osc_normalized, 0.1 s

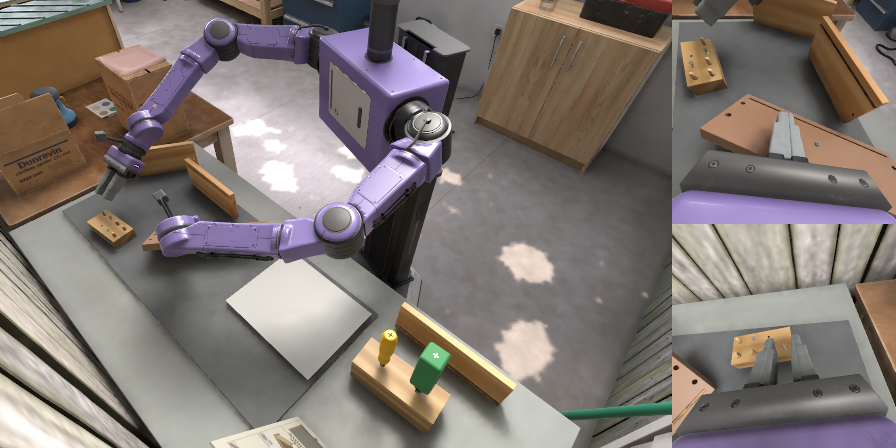R 756 -209 859, 74 35 -57, 42 -91 0, 22. L 605 -3 852, -7 -77 -64, -100 9 0, 0. Base. Camera 614 773 1624, -35 -58 -74, -87 48 4

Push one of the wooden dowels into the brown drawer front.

[0.000, 0.000, 0.000, 0.000, 0.000, 0.000, 0.53, 0.001, 0.008, -0.021, 0.000, 0.000, 0.000, 1.00, 0.000, 0.000, 0.000]
